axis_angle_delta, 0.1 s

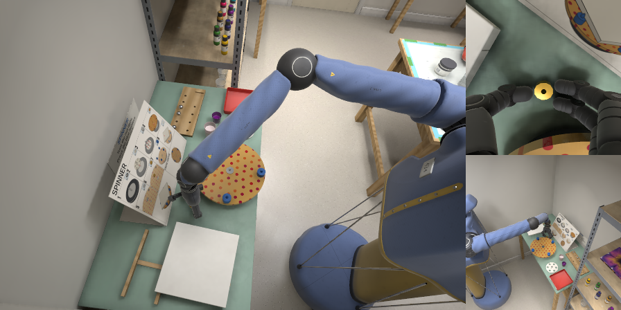R 849 194 9, 0 0 -100, 71 -71 0, 31, tips 0 -27 159, 15 26 160, -15 26 160. Base. Camera 599 550 1114, 14 -50 -85, -93 -37 6

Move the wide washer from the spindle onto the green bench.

position: -0.5 -1.0 4.2; rotation: 0.02 0.06 -1.00 1.0; gripper: 3.6; thumb: 0.0 -0.3 0.0; index: 0.0 0.3 0.0; middle: 0.0 0.2 0.0
base: 0.0 0.0 0.0
